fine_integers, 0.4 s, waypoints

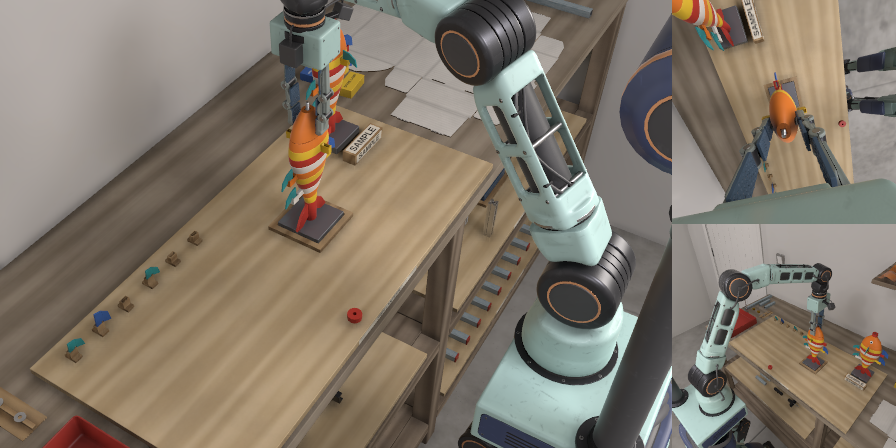R 554 -121 264, 0 0 -100, -100 0 0, 42. Base. Camera -76 821 1121, 37 -61 -70, -85 -52 0
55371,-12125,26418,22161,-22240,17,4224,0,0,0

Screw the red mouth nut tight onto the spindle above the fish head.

55385,-12125,26267,22145,-22222,148,5942,-13,8,-1
